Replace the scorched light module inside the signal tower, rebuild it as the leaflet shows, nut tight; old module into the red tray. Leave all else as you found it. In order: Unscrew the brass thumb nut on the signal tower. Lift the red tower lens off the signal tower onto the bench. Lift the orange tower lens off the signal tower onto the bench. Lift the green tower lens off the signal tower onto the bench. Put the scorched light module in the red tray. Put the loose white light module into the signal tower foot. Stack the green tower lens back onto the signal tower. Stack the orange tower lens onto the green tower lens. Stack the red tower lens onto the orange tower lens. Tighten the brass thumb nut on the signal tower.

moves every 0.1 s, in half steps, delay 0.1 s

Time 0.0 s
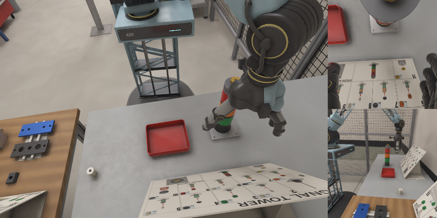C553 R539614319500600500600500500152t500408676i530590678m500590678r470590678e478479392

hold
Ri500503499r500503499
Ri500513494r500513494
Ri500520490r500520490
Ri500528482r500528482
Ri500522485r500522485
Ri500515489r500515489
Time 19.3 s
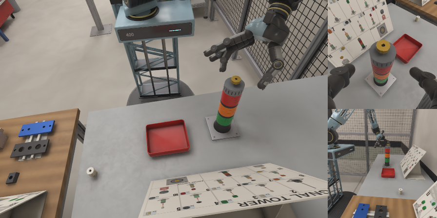C553 R547604356449564443425500566102t500437676i530625657m500562678r470624657e502476406

R466538460m500488500
R474528470t500506500m500488500
R488514486t500504500m500488500
Rt500505500m500488500
Rt500507500m500488500
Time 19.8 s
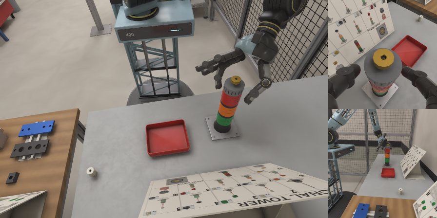C553 R540611349449564443425500566075t500447676i530625657m500545678r470624657e501479401

Rt500510500m500490500
Rt500511500m500495500
Rt500512500m500501500
Rt500500499m500497499
Rt500501499i500497503m500491498r500497503
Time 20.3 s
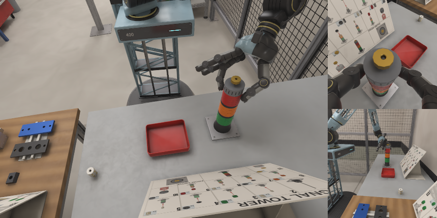C553 R541611349449564442425500566056t500459676i530625657m500537678r470624657e501479401

R500498500t500504498i500493506m500482496r500494505
R500494500t500509498i500493506m500481495r500493506
R500486500i500492506r500492506
R500474500t500511498i500492506m500481495r500492506
R502452500i500492506r500492506
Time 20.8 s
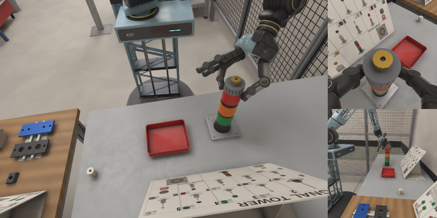C553 R540609349449564443425500566053t500458675i530617664m500534678r470617663e500478402

R502430500i500492505r500492505
R500408500i500492505r500492505
R500398500i500492505r500492505e458456550
R500414498i500492505m500481495r500492505
R500438500i500492505r500492505
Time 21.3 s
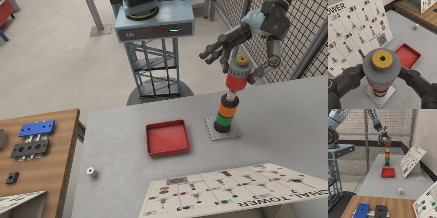C553 R541590349450565442425501566052t500459675i530605671m500534678r470605671e493469412

R500470500i500494503r500493504
hold
hold
Ri500498501
hold
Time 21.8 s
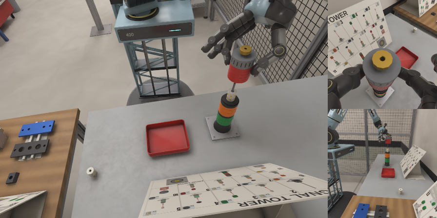C553 R540584349449564443425500566052t500459675i530597675m500534678r470597676e490466416

R508498501
R523500506
R545510509
R565526514
R573550513
R575576515
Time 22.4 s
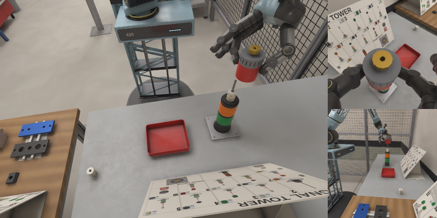C553 R551588351449564443425500566052t500459675i530596676m500534678r470597676e499472410

R567600514
R555614510
R543620509e571582446
R533622507
R525626506
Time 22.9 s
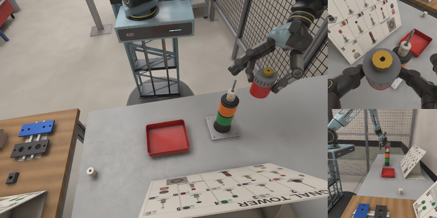C553 R564611353449564443426500567052t500459675i530596676m500534678r470597676e515488399

R521626505
R515622506e554586466
R512612504
R506596503
R502572500
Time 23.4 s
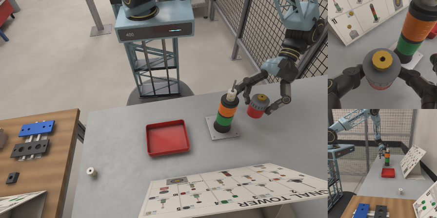C553 R570645354449564443425500567052t500459675i530596676m500534678r470597676e533513389

R500550502
R498532500
R500518502
hold
hold
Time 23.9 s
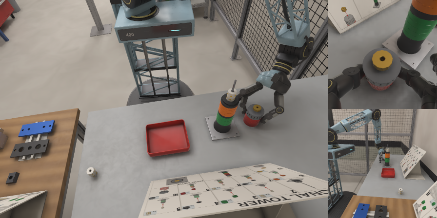C553 R570655354449564442425500566052t500459675i530596676m500534678r470597676e536519388

Rt500508499i500499500m500485497
R500500500t500503500i500499500m500495499
Rt500499500i500501500m500501500
Ri500501500
R498500500t500499500
R500498502t500499500m500501500
R510490514t500497500m500502500
R520480527t500492500i500509495m500509500r500509495
R521462537t500489500i500516491m500513500r500516491e502482514
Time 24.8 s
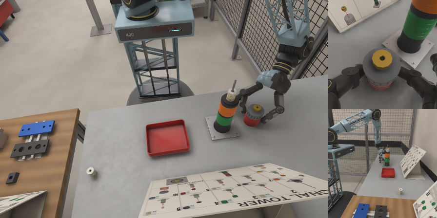C553 R571655355449564442425500566057t500456676i530596676m500537678r470597676e536518388

R511446536t500488500i500521487m500514500r500516490
R479428521t500488500i500519487m500513500r500514490
R451414505t500488500i500511491m500512500r500510493
R426406493t500488500i500508493m500512500r500511491
R419402488t500490500m500510500
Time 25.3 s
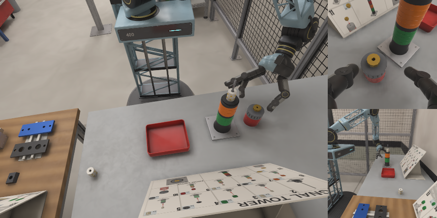C553 R569640362450564442425501566090t500441676i530620662m500554678r470616664e531506393

R425406489t500494500e418416522
R433418490t500498500i500502498r500503498
R447440492
R464458495
R484478498
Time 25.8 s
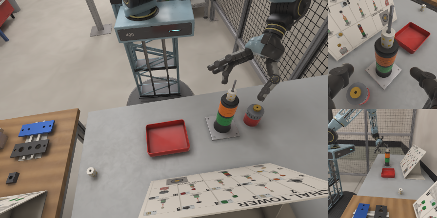C553 R551618359450565442425501566107t500433676i530624657m500564678r470625657e510484400

hold
hold
hold
hold
R490510488t500506500m500497500
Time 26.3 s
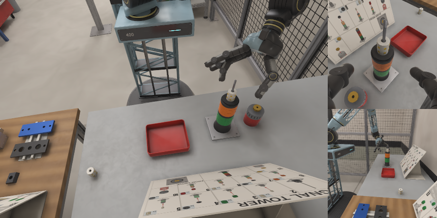C553 R550616359449564442425500566107t500433676i530625657m500564678r470625657e509484400

R479522477t500509500m500493500
R465536462t500512500m500490500
R462540456t500509500m500488500
R465536460t500506500m500488500
R476528472t500504500m500488500
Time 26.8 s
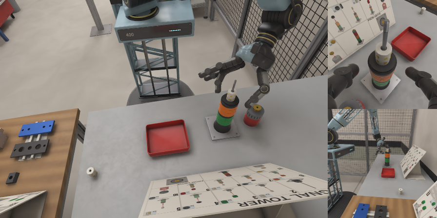C553 R543623351449564443425500566086t500444676i530625657m500553678r470625657e508486396

R488514486t500505500m500488500
R495504495t500507500m500488500
Rt500509500m500489500
Rt500511500m500495500
Rt500512500m500501500
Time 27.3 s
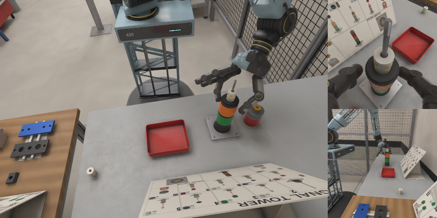C553 R540626349449564442425500566062t500452676i530625657m500537678r470625657e507488394

Rt500503500m500499500
Ri500498502m500493499r500498502
Rt500503499i500495505m500485497r500495505
R500496500t500508498i500493506m500480495r500493506
R500490500i500492506r500492507
R502478500t500511498i500492506m500480495r500492506
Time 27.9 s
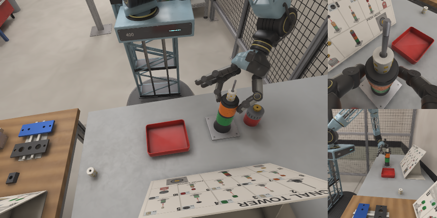C553 R540626349449564443425500566053t500458676i530621660m500535678r470621661e507488394

R502464500i500492506m500480495r500492506
R502436498i500492505r500492506e472464526
R500410498i500492505r500492505e460450540
R500384500i500492505r500494504e451438557
R502374500i500492505r500497502e449436567
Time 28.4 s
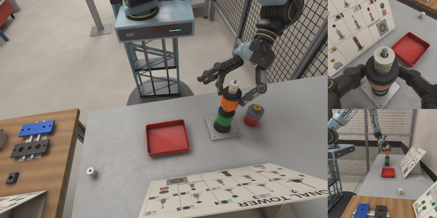C553 R540614349450564443425500566052t500459675i530608669m500535678r470609669e502481399

R502380500i500492505r500496502e454442564
R500396498i500493503m500479494r500497501
R500422498
R498448500i500497501r500497502
R500474500i500497501m500480495r500494503
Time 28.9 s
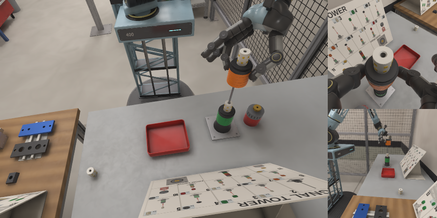C553 R541586349450565443425500566052t500459676i530597675m500534678r470603673e490467415

hold
Rr500498501
Rr500498501
hold
R503500509
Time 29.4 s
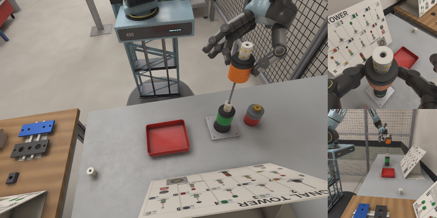C553 R541584349449564443425500566052t500459676i530595676m500534678r470597676e490466416

R511502524
R519508545
R529520563
R533544574
R535572578
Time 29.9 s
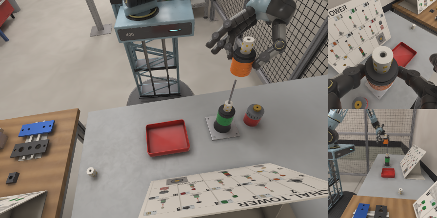C553 R545587359450564442425501566052t500459676i530595676m500534678r470597676e493467417

R532596572
R528610559
R521620548e577572445
R517624537502500500500
R512628530
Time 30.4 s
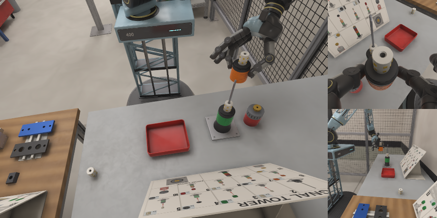C553 R553613374449564442425500566052t500459676i530595676m500534678r470597676e511479408

R511628524
R509624520
R506614513e560586463
R502598510
R501578506
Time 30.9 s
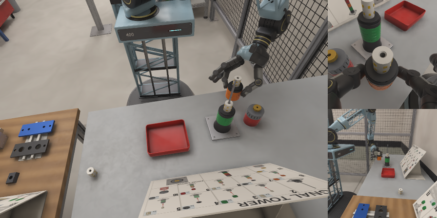C553 R555644379448564443425500567052t500459676i530595676m500534678r470596676e530501397

R500554502
R498534500
R498518500
hold
hold
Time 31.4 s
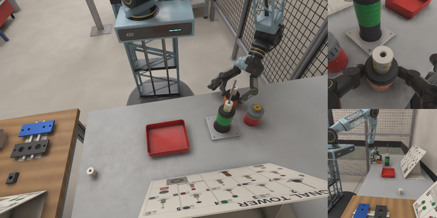C553 R555655379449564442425500566052t500459676i530595676m500534678r470596676e536512393

Rt500508499m500485497
R500500500t500503500m500495499
Rt500499500m500501500
R500500500
Rt500499500
R502498502t500499500m500501500
R510490514t500497500m500502500
R522480526t500492500i500510495m500509500r500509495
R534466531t500489500i500517491m500512500r500516490
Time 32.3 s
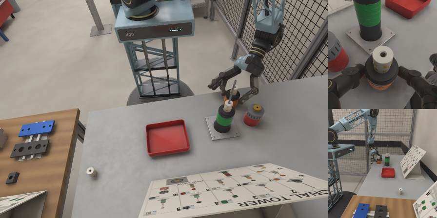C553 R556654381449564443425500566058t500456676i530595676m500537678r470597676e537510395

R537454526t500488500i500517491m500514500r500517490e499480518
R521446497t500488500i500516489m500512500r500516489
R501444466t500488500i500514490m500512500r500514490
R476446434t500488500i500511491m500512500r500510492
R460448415t500489500i500507494m500511500
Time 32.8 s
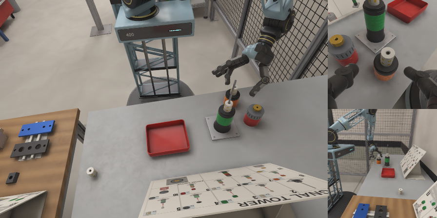C553 R562643382449564443425500566089t500441676i530617663m500554679r470618663e534505397

R451452410t500493500i500502498r500503497
R454458416t500498500i500505496
R465468436i500505496e451474489
R474480456t500501500i500504496
R485492480i500501499
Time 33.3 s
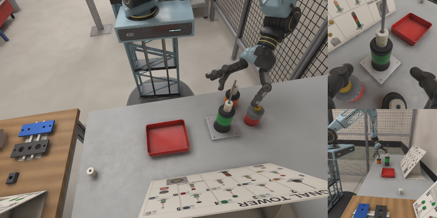C553 R551632362449564443425500566108t500433676i530624658m500564679r470624657e519494395

Ri500501499
Ri500503497
hold
hold
R492510489t500503500i500502498m500498500
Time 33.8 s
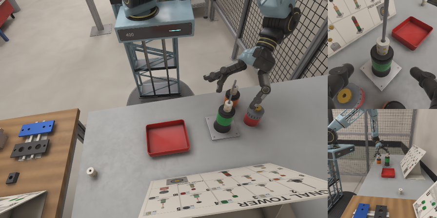C553 R550631359449564443425500566108t500433676i530622659m500564679r470624657e517493394

R481522477t500507500m500494500
R467536461t500510500m500491500
R460542456t500510500m500489500
R465538460t500508500m500489500
R474526472t500506500m500489500
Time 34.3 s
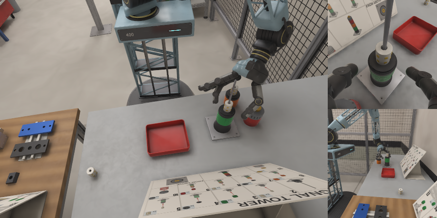C553 R543638351449564443425500566089t500442676i530621660m500555679r470625657e515497390

R488514488t500505500m500489500
R495504495t500506500m500488500
Rt500508500m500488500
Rt500510500m500494500
Rt500511500m500495500
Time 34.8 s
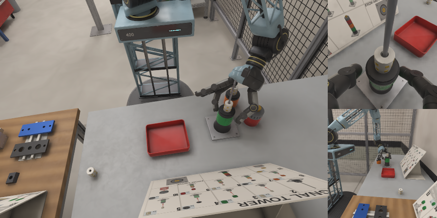C553 R541641349449564443425500566065t500451676i530621660m500538679r470625657e515498388

Rt500512500m500500499
R500500500t500500499m500496499
Rt500501499i500501499m500490498r500496504
R500496500t500504498i500497503m500482496r500493506
R500490500t500508498i500493506m500480495r500493506
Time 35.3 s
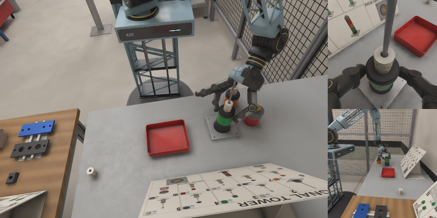C553 R540641349449564443425500566054t500458675i530620661m500536678r470622659e514498388

R500478500i500492506m500482495r500492506
R502462500t500511498i500492506m500480495r500492506
R502434500i500494505r500492506e468456524
R502406498i500493505r500492505e456440536
R500382498i500496503r500492505e448424553
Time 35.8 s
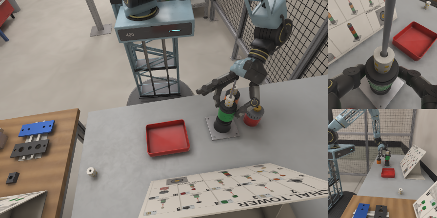C553 R540631349449564443425500566052t500459675i530611668m500535678r470611668e511493391

R502368500i500498501r500492505e446420565
R502362500r500492505e443422570
R500364500
R500376500
R502394500
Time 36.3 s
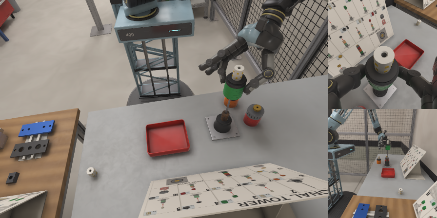C553 R540599349450565443425500566052t500459675i530604673m500535678r470601674e497474406

R502422498
R500448500
R500472500
hold
hold
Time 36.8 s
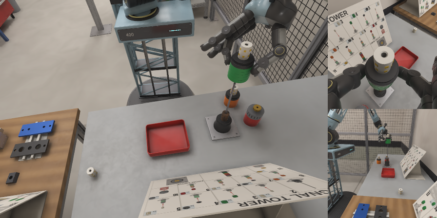C553 R541584349449564443425500566052t500459675i530603673m500535678r470600675e491466417

hold
hold
R513500510
R527504520
R549510536
R562522544
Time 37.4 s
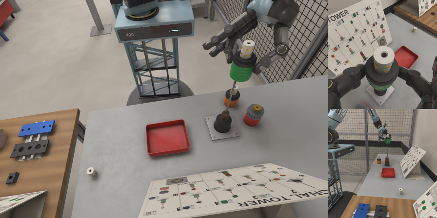C553 R543584351449564443425500566052t500459675i530603673m500535678r470600675e492467416

R575540552
R580560557
R580578557e585562458
R573590551
R564600544
